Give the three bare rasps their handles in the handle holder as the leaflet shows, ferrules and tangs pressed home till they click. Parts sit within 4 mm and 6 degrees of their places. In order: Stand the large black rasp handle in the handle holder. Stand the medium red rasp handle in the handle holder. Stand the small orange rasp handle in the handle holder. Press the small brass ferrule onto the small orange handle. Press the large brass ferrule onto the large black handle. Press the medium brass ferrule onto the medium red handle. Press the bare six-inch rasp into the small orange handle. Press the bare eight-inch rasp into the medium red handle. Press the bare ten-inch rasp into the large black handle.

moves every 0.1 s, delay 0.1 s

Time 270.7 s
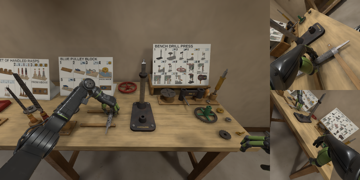C535 R605599295487597522449474582048t515516624i524578625m506579625r490541565l479539560e611613219 L463623364500600499400500499025t515474624i524435626m506434625r490460567l479461560e419589298

L499499499t500496500i499500500m500505500
Lt500494499i499503499m500503499r500500499l500500499
Lt501486496i499507498m500505497r500500497l500500497
Lt502480494i499510497m500508496
Lm500509496r500500497l501500497
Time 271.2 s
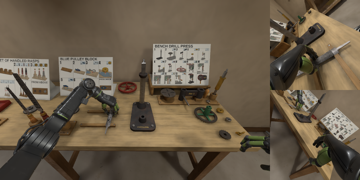C535 R605599295487597522449474582048t515516624i524578625m506579625r490541565l479539560e611613219 L463623364500600499400500499021t515472624i524436625m506436625r490460565l479461558e419589297

Lt502480494i499511497m499510496r500500497
Lr500500497l501499498
Lr500500497l500500498
hold
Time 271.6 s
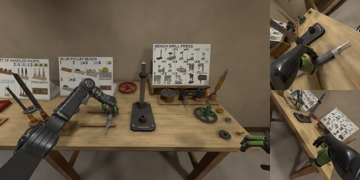C535 R605599295487597522449474582048t515516624i524578625m506579625r490541565l479539560e611613219 L463623364500600499400500499020t515472624i524437626m506436625r490460561l479460555e419589297

L499499495r500500497l500500498
L499499491
L499499490
L498499491r500499498l500499498
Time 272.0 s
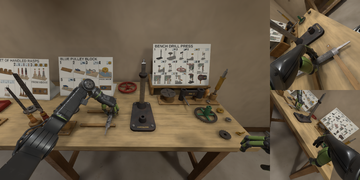C535 R605599295487597522449474582048t515516624i524578625m506579625r490541565l479539560e611613219 L463623362500600500400500499020t515472624i524437625m506436625r490460558l479460553e417590296

L499499494
Lt501485496i499508498m500507498r500499499l500500499
L499499499t500495499i499503499m500503499r500500501l500500501
Lt500501500i500499500m500499500r500501501
Lt500503500i500497500m500497500l500500501
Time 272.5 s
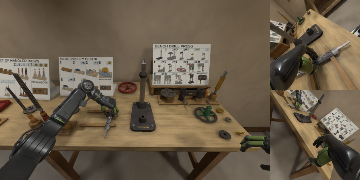C535 R605599295487597522449474582048t515516624i524578625m506579625r490541565l479539560e611613219 L463623360500600499400500499023t515474625i524436626m506436625r491459558l478459552e416591295

Lt500504500i500495500m500495500
Lt500505500i500493500m500494500r500500502l500500502
Lt500502500i500495500m500496500r499499505l500500503
Li500498500r499500505l500501503
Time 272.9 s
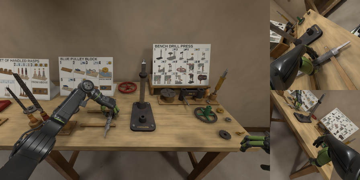C535 R605599295487597522449474582048t515516624i524578625m506579625r490541565l479539560e611613219 L463623360500600499400500499034t515478624i524429626m506429625r490460560l478460554e416591295

Lt500499500r500501503l500500502
Lr500501503l500500502
Lr500500502
Lr500500502l500500502
Lr500499502
L500499501l501500501
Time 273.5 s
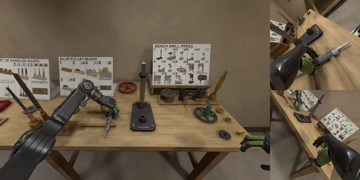C535 R605599295487597522449474582048t515516624i524578625m506579625r490541565l479539560e611613219 L463623360500600499400500499033t515477624i524429626m506429625r490460565l478460558e416591295

L500499507l501501502
L499499513l501501501
L499499509
L499499503
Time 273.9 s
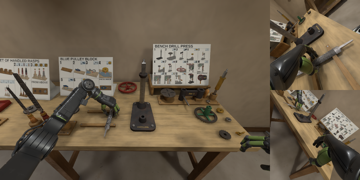C535 R605599295487597522449474582048t515516624i524578625m506579625r490541565l479539560e611613219 L463623364500600499400500499033t515477624i524429626m506429625r490460566l479461559e419589297

hold
Lt500495500i500506500m500505500
hold
Lt500495500i500506500m500505500
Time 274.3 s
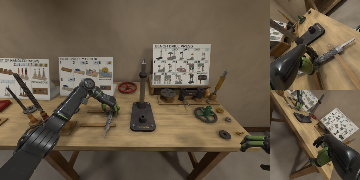C535 R605599295487597522449474582048t515516624i524578625m506579625r490541565l479539560e611613219 L463623364500600500400500499026t515474625i524433626m506433626r490460566l479461559e419589298

Lt500500499i500506500m500505500
Li500502500m500505500
Lt500495499i499503499m500502499
Lt501485497i499505498m500503498r500500497l500500498
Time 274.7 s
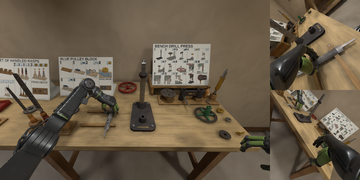C535 R605599295487597522449474582048t515516624i524578625m506579625r490541565l479539560e611613219 L463623364500600500400500499023t515475624i524437626m506436626r490460566l479461559e419589297

Lt502478494i498508497m500506496
Lt502478494i498510497m500508496r500500497l501500497
Lt502480494m500509496r500500497
Lr500500497l501499498
Lr500500497l500500498
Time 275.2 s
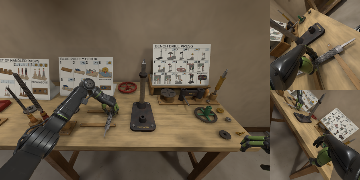C535 R605599295487597522449474582048t515516624i524578625m506579625r490541565l479539560e611613219 L463623364500600499400500499021t515472624i523436626m506436625r490460562l479461556e419589297

Lm499509497r500500497l500500498
L500497499
L500487499r500499497l500499498
L499474500502501500500
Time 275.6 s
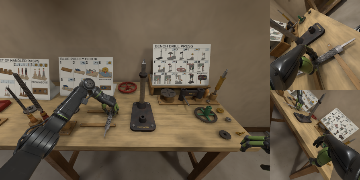C535 R605599295487597522449474582048t515516624i524578625m506579625r490541565l479539560e611613219 L463621364500600499400500499021t515472624i523436626m506436625r490460559l479460553e419588298

L495462501507500500500
L492455501512500500500r499499499l500499499
L488451501516500499500
L486449502518500499500
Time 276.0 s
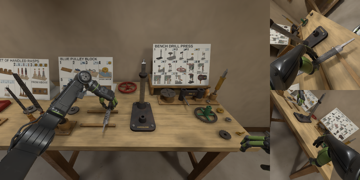C535 R605599295487597522449474582048t515516624i524578625m506579625r490541565l479539560e611613219 L461606365500599512400500499021t515472624i523436626m506436625r490459557l478459552e413584297

L485450502518500500500r500499499
L484450501518500500500
L482451500518500500500
L481451500519500500500
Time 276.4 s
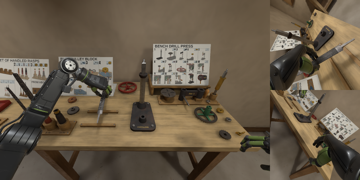C535 R606599295487597522449474582048t515516624i524578625m506579625r490541565l479539560e611613219 L453581367499591542400500499021t515472624i523436626m506436625r490458556l478459551e406579294

L480452499519500499500
L479452497519500499500
L477454495518500500500
L475455494518500500500
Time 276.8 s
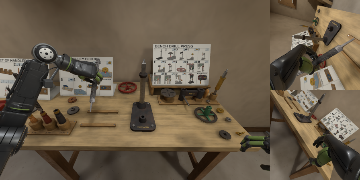C535 R606598295487597522449474582048t515516624i524578625m506579625r490541565l479539560e611613219 L446563367499577564400500499021t515472624i523436626m506436625r490458556l478459551e399575291

L473456492519500500500
L471459489519500500500
L468463486518500500500e479499480
L466468482518500500500e477503475
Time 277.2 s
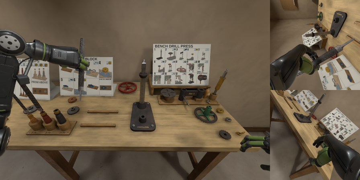C535 R606598295487597522449474582048t515516624i524578625m506579625r490541565l479539560e611613219 L434544364499556583400500499021t515472624i523436626m506436625r490458556l478459551e391572284

L463477477519500500500
L461487473519500499500
L463499470518500499500
L466510468518500500500e488537456
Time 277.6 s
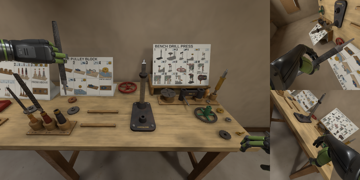C535 R606599295487597522449474582048t515516624i524578625m506579625r490541565l479539560e611613219 L416535352499527596400500499020t515472624i523436626m506436625r490458556l478459551e382580268

L472521470517500501500e505551465
L477529474516500500500
L483530481513500500500
L489526488510500500500
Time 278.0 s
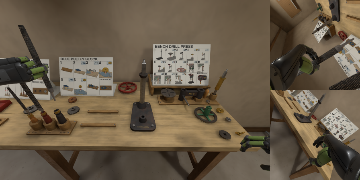C535 R606598295487597522449474582048t515516624i524578625m506579625r490541565l479539560e612613219 L406545340499503600400500499020t515472624i523436626m506436625r490458556l478459551e388602255

L495516494505500500500t500481494r500499499
hold
hold
hold
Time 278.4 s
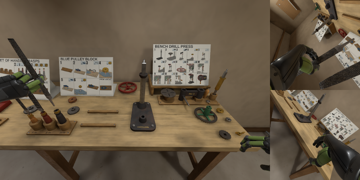C535 R606599295487597522449474582048t515516624i524578625m506579625r490541565l479539560e611613219 L405548338499498600400499499020t515472624i523436626m506436625r490457556l478459551e391607252

hold
hold
hold
L501500501
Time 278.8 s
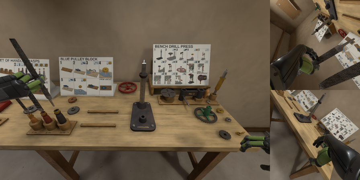C535 R606599295487597522449474582048t515516624i524578625m506579625r490541565l479539560e611613219 L405549339499498600400500499020t515472624i523436626m506436625r490457556l478459551e391607253

hold
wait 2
L500504500499500499500
L501508500
L501510501498499499500
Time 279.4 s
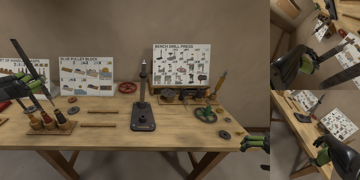C535 R606599295487597522449474582048t515516624i524578625m506579625r490541565l479539560e611613219 L405551339499499600400500499020t515472624i523436626m506436625r490457556l478459551e392609252

L500508501498499499500
L500505501
hold
hold
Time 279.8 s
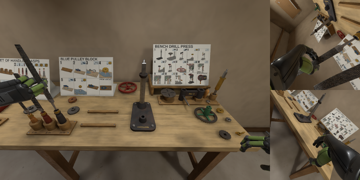C535 R606599295487597522449474582048t515516624i524578625m506579625r490541565l479539560e611613219 L405553339498501600400501498020t515472624i523436626m506436625r490457556l478459551e393610251

hold
hold
hold
L499501499
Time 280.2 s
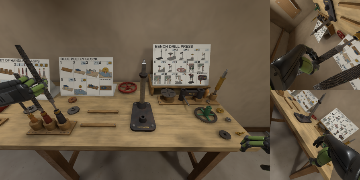C535 R606599295487597522449474582048t515516624i524578625m506579625r490541565l479539560e611613219 L405553339498501600400501498020t515472624i523436626m506436625r490457556l478459551e393610251

L499503499
L500504500
L500504500
L500505500
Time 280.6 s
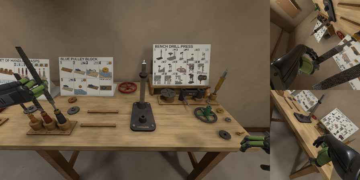C535 R606599295487597522449474582048t515516624i524578625m506579625r490541565l479539560e611613219 L405555339498501600400501498020t515472624i523436626m506436625r490457556l478459551e394611250

L500505500
L500504501
L500504501
L500505500
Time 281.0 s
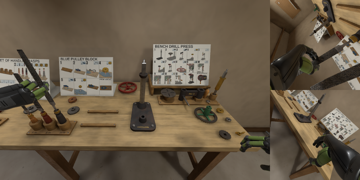C535 R606599295487597522449474582048t515516624i524578625m506579625r490541565l479539560e611613219 L405558339498501600400501498020t515472624i523436626m506436625r490457556l478459551e395613249

L500505500
L501504500
L500504500
L500505500
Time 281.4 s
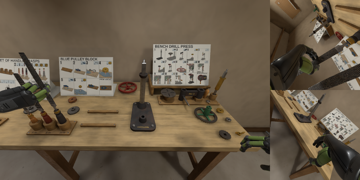C535 R606599295487597522449474582048t515516624i524578625m506579625r490541565l479539560e611613219 L405560339498501600400501498020t515472624i523436626m506436625r490457556l478459551e396614248

L500505501
L500504501
L500503500
L500502500
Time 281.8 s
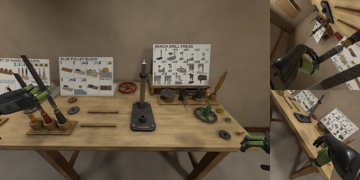C535 R606599295487597522449474582048t515516624i524578625m506579625r490541565l479539560e611613219 L405562339498501600400501498020t515472624i523436626m506436625r490457556l478459551e397615247

L500502500
L500502501
L500502501
L500503500499500500500
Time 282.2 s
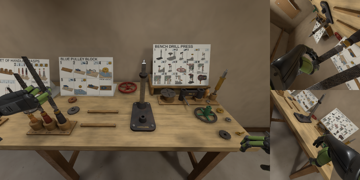C535 R606599295487597522449474582048t515516624i524578625m506579625r490541565l479539560e611613219 L405563339498501600400501498020t514472624i523436626m506436625r490457556l478459551e398616247

L500504500
L500500501500500500500
L499499501
L499499501
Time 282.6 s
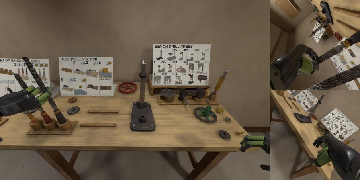C535 R606599295487597522449474582048t515516624i524578625m506579625r490541565l479539560e611613219 L405563339498501600400502498020t514472624i523436626m506436625r490457556l478459551e398616247

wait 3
Lt501483495i500510497m500508497
Lt500492499i500504499m500504499
Lt500501500i500499500m500499500
Lt500502500i499497500m500497500
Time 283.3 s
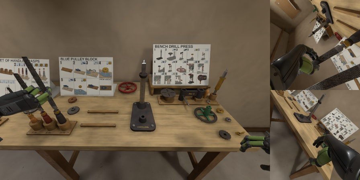C535 R606599295487597522449474582048t515516624i524578625m506579625r490541565l479539560e611613219 L405563339498501600400502498022t514473625i524436626m506435626r490457556l478459551e398616247

Lt500504500i499495500m500495500
Lt500506500i499492500m500493500r500501502l500501502
Lt500504500i500494500m500495500r500502506l500501503
Lr500501504l501503504
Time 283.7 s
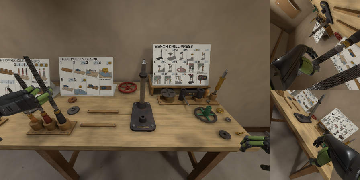C535 R606599295487597522449474582048t515516624i524578625m506579625r490541565l479539560e611613219 L405563339498501600400502498035t514478624i523428626m506428625r490458558l478459553e398616247

Lt501500500i501500500r500503504l501501505
Lr500502504
Ll500499503
Ll500500502
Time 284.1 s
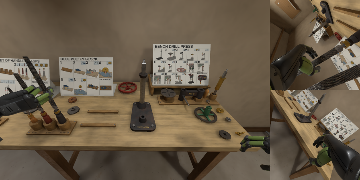C535 R606599295487597522449474582048t515516624i524578625m506579625r490541565l479539560e611613219 L405563339498501600400502498035t515478624i524428626m506428625r490461564l479460558e398616247

Lr500500502
Lr500499501
Lr500499501
Lr500499501
L500500493
L500500483
L500500472
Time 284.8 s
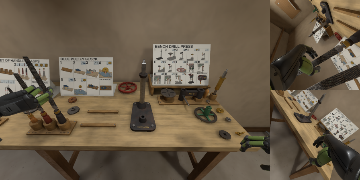C535 R606599295487597522449474582048t515516624i524578625m506579625r490541565l479539560e611613219 L405563336498501600400502498035t515478624i524428626m506428625r490460566l478461559e398617245

L499500464499500500500
L500500461
L500499462
L500500468
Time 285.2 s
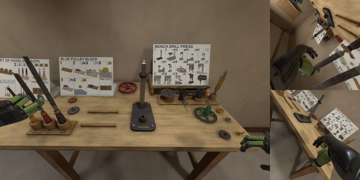C535 R606599295487597522449474582048t515516624i524578625m506579625r490541565l479539560e611613219 L405563321498502600400501498035t515478624i524428626m506428625r490460566l478461559e401620236

L500500475
L500500486
L500500496
hold
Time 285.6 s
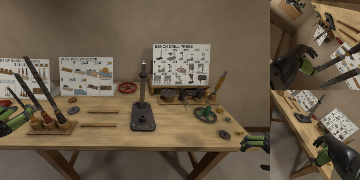C535 R606599295487597522449474582048t515516624i524578625m506579625r490541565l479539560e611613219 L405563311498502600400502498035t515478624i524428626m506428625r490460566l478461559e403622232

hold
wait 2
L499499501
hold
hold
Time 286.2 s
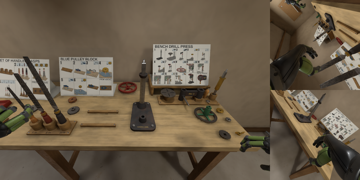C535 R606599295487597522449474582048t515516624i524578625m506579625r490541565l479539560e611613219 L405563311498502600400501498035t515478624i524428626m506428625r490460566l478461559e402621232

hold
hold
hold
hold
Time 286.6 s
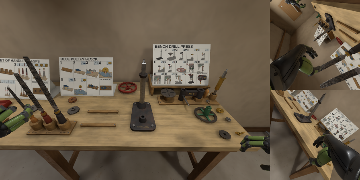C535 R606599295487597522449474582048t515516624i524578625m506579625r490541565l479539560e611613219 L405563311498502600400501498035t515478624i524428626m506428625r490460566l478461559e402621232

hold
hold
hold
hold
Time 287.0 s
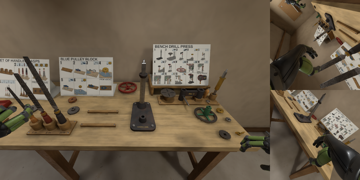C535 R606599295487597522449474582048t515516624i524578625m506579625r490541565l479539560e611613219 L405563311498502600400501498035t515478624i524428626m506428625r490460566l478461559e402621232

done
